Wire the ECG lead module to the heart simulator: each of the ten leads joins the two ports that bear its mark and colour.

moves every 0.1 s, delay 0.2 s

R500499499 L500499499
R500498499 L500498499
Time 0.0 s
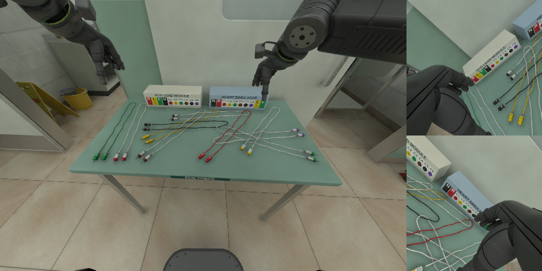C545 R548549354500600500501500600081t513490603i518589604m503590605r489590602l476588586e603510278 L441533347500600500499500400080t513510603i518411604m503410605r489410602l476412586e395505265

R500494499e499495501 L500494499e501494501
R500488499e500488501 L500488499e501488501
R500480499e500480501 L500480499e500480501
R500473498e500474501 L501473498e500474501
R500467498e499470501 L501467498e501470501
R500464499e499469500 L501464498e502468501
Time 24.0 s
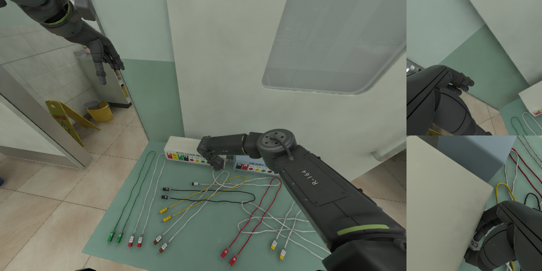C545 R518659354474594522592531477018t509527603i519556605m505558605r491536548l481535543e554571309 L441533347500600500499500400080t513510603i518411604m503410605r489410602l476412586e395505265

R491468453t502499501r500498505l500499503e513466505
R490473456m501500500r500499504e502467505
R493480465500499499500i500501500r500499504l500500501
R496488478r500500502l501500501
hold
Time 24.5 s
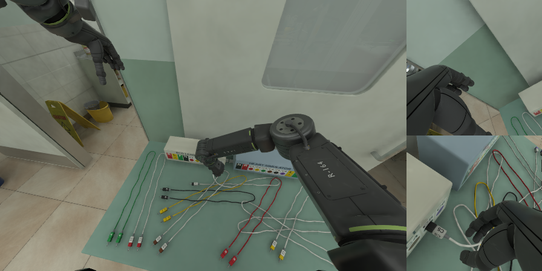C545 R515649340473594523593531480019t512523604i520554605m505555605r492534554l482533548e561560311 L441533347500600500499500400080t513510603i518411604m503410605r489410602l476412586e394505265

R500497495499500500500l500500501
Rl500500501
hold
hold
R500500499500498500500
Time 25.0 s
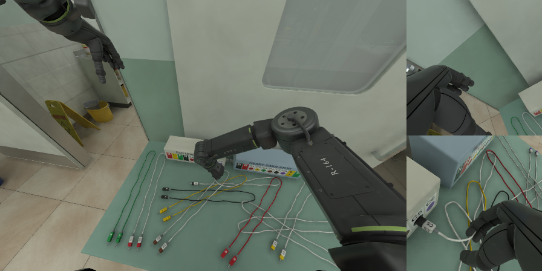C545 R514646336474594522593530481019t512524605i520555605m506555605r492534555l482533549e560555312 L441532347500600500499500400080t513510603i518411604m503410605r489410602l476412586e395505265

R500500499500496500500
R499500498500492499500
R497500498500487498500
R496500497500482497500
R495501497501478496500
R494501497501476496500
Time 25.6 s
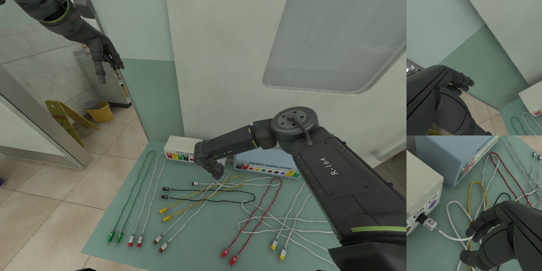C545 R514646336473594520595530487019t512524605i520555605m506555605r492534555l482533549e560555312 L441532347500600500499500400080t513510603i518411604m503410605r489410602l476412586e395505265

R494501498501475495500
R494501498500474495500
R494501497500474495500
R494501497501474496500
R494501497502475496500
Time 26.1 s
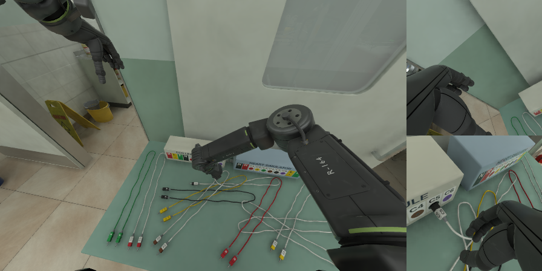C545 R511647335474596512596524517019t512524605i520555605m506555605r492534555l482533549e557554312 L441532347500600500499500400080t513510603i518411604m503410605r489410602l476412586e395505265

R494501496502475496500
R494501496502475496500e498499500 Le500500502
R494501496503474497500e502503500
R494501497503474497500e504504500 Le501497501
R494501497503474497500e506505500
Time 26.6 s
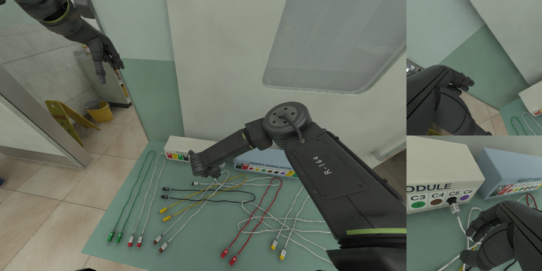C545 R509648334476597505586518549019t512524605i520555605m506555605r492534555l482533549e555552312 L441532347500600500499500400080t513510603i518411604m503410605r489410602l476412586e395505265

R494501497503475497500e510509499
R494501496503475497500e513512499
R495501497503475497500e512510499
R494502497504475498500e513510499
R494501497504475498500e516512498
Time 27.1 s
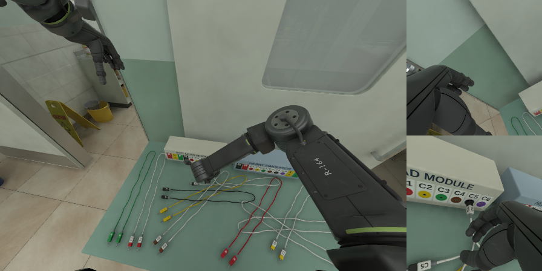C545 R506649333480598501565513575019t512524605i520555605m506555605r492534555l482533549e557555312 L441533347500600500499500400080t513510603i518411604m503410605r489410602l476412586e395505265

R494501496505475499500e519515497
R494501496505475499500e520517496
R494501496505474499500e522518495
R494501497505474499500e519515495
R493504497504476499500e511509497
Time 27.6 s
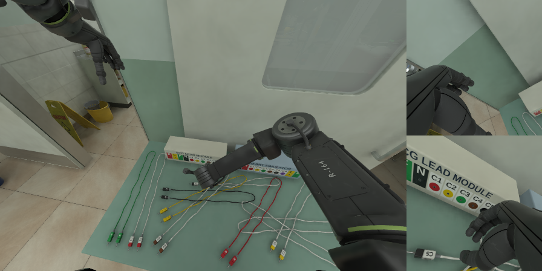C545 R504650332483598500536507593019t512524605i520555605m506555605r492534555l482533549e563560311 L441533347500600500499500400080t513510603i518411604m503410605r489410602l476412586e395505265

R493509497504479500500
R492515497503484500500
R492518498502488500500e498517497
R493518498e499520496
R495515498e500521495
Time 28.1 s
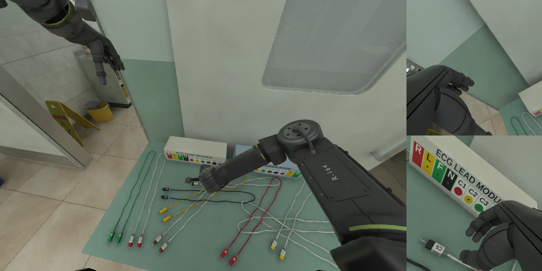C545 R501652332484599500507501600019t512524605i520555605m506555605r492534555l482533549e567564310 L441533347500600500499500400080t513510603i518411604m503410605r489410602l476412586e395505265

R497510498e501515496
hold
hold
hold
hold
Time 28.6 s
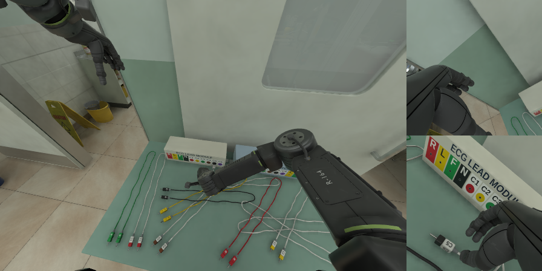C545 R498658331484599500500500600019t512524605i520555605m506555605r492534555l482533549e567571308 L441533347500600500499500400080t513510603i518411604m503410605r489410602l476412586e395505265

R497502500
R493506500500501500500e496513497
R487513500e490522495
R483519500501502499500e484527493
R485522500
R489521500
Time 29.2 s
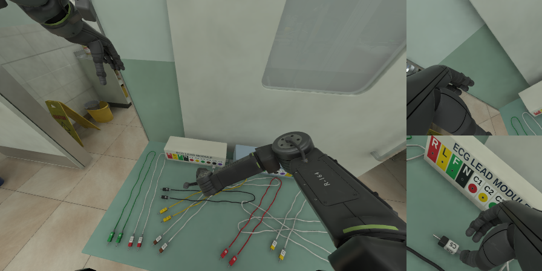C545 R496659332484599500501500600019t512524605i520555605m506555605r492534555l482533549e566574308 L441533347500600500499500400080t513510603i518411604m503410605r489410602l476412586e395505265

R495517499
R498512499
hold
hold
hold
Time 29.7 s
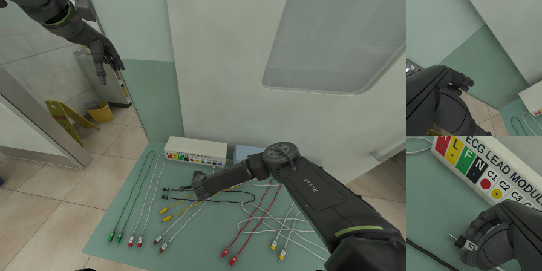C545 R492668332485599501502500600019t512524605i520555605m506555605r492534555l482533549e561581305 L441533347500600500499500400080t513510603i518411604m503410605r489410602l476412586e395505265

hold
Rt500503500i500498500m500498500
Rt500506500i500495500m500496500
Rm500496500
Rt500505500i500495500m500495500
Rt500502500i500495500m500495500
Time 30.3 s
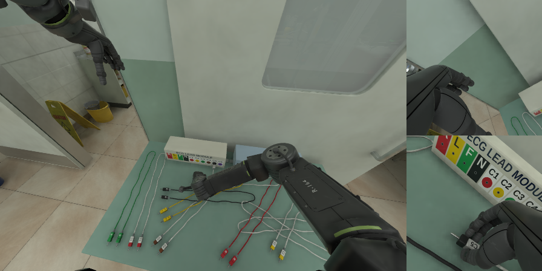C545 R492668332485599501502500600013t512527605i520553605m506553605r492534555l482533549e560582305 L441533347500600500499500400080t513510603i518411604m503410605r489410602l476412586e395505265

Rt501504499i499498500m500499500
Rt501512496i499496498m499497498r500500499l501500499
Rt502519493i498494497m499495497r500500497l501500498
Rt502519492i499492496m499493496
Rt502518493i499490497m500491496l500500498
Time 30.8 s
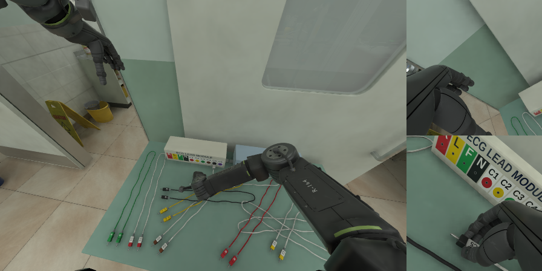C545 R492668332485599501502500600009t512529605i520551606m505551605r492534555l482533549e560582305 L441533347500600500499500400080t513510603i518411604m503410605r489410602l476412586e395505265

Rr500500498l500500498
Ri498490497r500500498
R501499499r500500498l501501498
R501496499
R502491499r500500498l500501498
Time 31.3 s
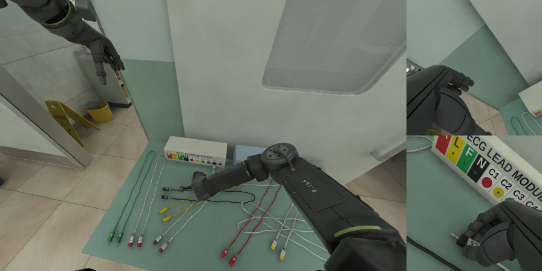C545 R492668332485599501502500600008t512530604i520550605m506551605r492533551l482533546e560582305 L441533347500600500499500400080t513510603i518411604m503410605r489410602l476412586e395505265

R504480499500501500500
R508470499
R515464498499504501500r500501498l500501499
R523464497498508501500
R533472495497513502500
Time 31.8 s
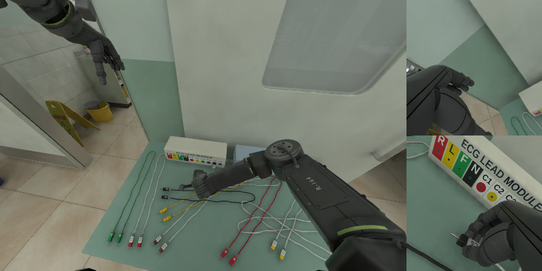C545 R493662332485599501503499600008t512530604i520550606m506551605r492533549l482534544e562579306 L441533347500600500499500400080t513510603i518411604m503410605r489410602l476412586e395505265

R542480493496518501500
R549489492496522501500e533491495
R553495491496524501500r500501499e529487496
R554498491496525501500e529487495
R555499491495526502500e526484495
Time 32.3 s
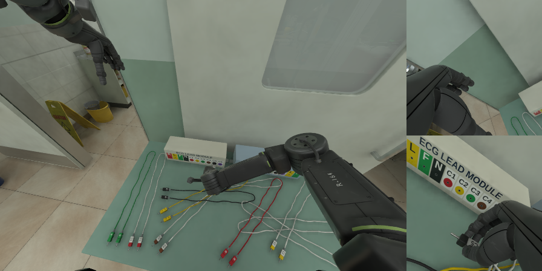C545 R507653330483599500523504597008t512530604i520550606m506551605r492534548l482535543e574572307 L441533347500600500499500400080t513510603i518411604m503410605r489410602l476412586e395505265

R555499491495526502500e528485493
R555499491496526502500e530488490
R555500490496526502500e533493486
R554499490496526502500e535496483
R554500490496526503500e537496480
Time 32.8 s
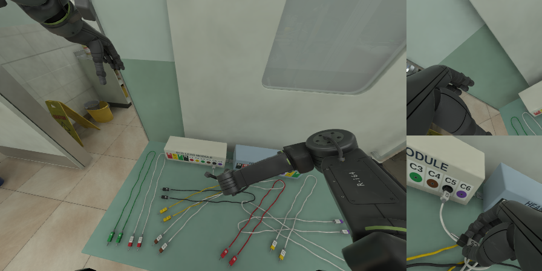C545 R527652327480598501554510584008t512530604i520550606m506551605r492535547l482535543e585567304 L441533347500600500499500400080t513510603i518411604m503410605r489410602l476412586e395505265

R553499491497525503500
R553499491497525503500
R553499491497526503500
R554499490497526504500
R554499490498526504500
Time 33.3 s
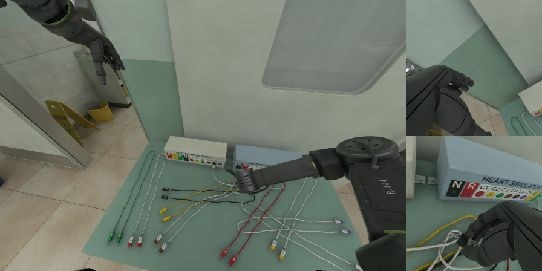C545 R548652324477597504578516560008t512530604i520550606m506551605r492535547l482535543e599565296 L441533347500600500499500400080t513510603i518411604m503410605r489410602l476412586e395505265

R555499490498526504500
R554500490499526504500
R554500490499526504500
R554500490499526504500
R554499490499526504500
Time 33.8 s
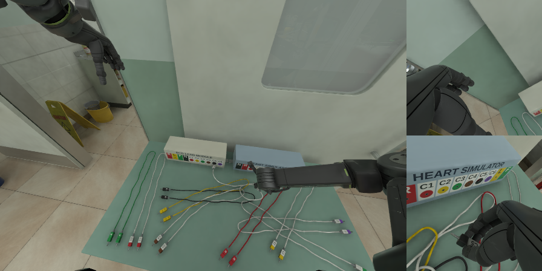C545 R570652320473596510594523526008t512530604i520550606m506551605r492535547l482535543e615563281 L441533347500600500499500400080t513510603i518411604m503410605r489410602l476412586e394505265

R553499491500526504500
R549502493500524504500
R543507497500521503500t502516494r499501500
R535513503500516502500
R525517507500511501500
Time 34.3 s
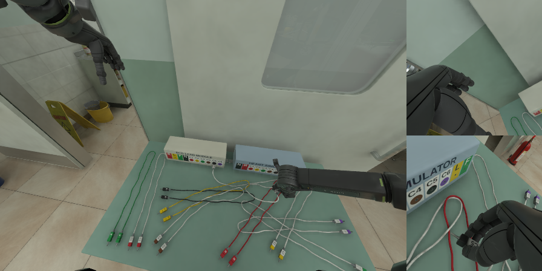C545 R588652318472594518596529497008t512530604i520550606m506551605r492535547l482535543e622561271 L441533347500600500499500400080t513510603i518411604m503410605r489410602l476412586e394505265

R516517509
R508514508
R503509505
R501504502
hold
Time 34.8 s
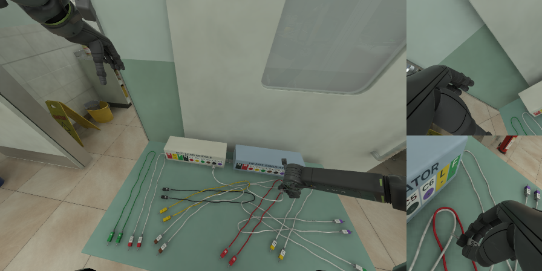C545 R597658320473594521594530485008t512530604i520550605m506551605r491536547l482535543e622563269 L441533347500600500499500400080t513510603i518411604m503410605r489410602l476412586e394505265

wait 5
R499499499
hold
hold
R500500505500501501500
R500501511
R502502521500503501500
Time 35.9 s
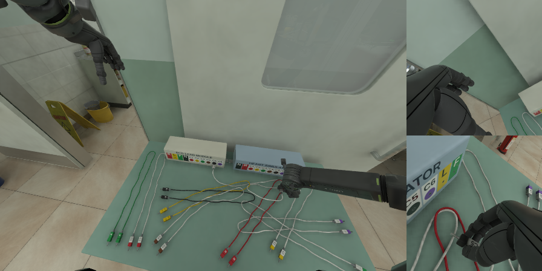C545 R597659321474594521594530485008t512530604i520550605m506551605r491536547l482535543e622563270 L441533347500600500499500400080t513510603i518411604m503410605r489410602l476412586e394505265

R503503530500504500500
R504502533500504500500
R504502532500503500500e485503522
R503501526e488501517
R503500520e490501514
